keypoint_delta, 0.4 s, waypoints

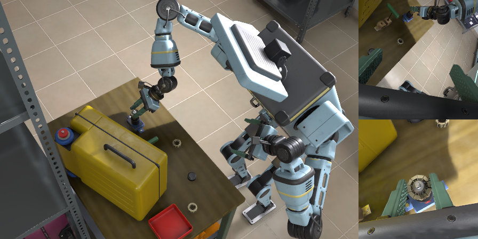R -143 1532 1123, -69 68 -23, -31 0 95, 36. L 268 1254 822, -60 55 58, 40 -42 81, 110. Base. Camera 1630, 3 82 58, 100 -4 0

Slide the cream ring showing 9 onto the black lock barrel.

R500511500498499506502499494 B500500500
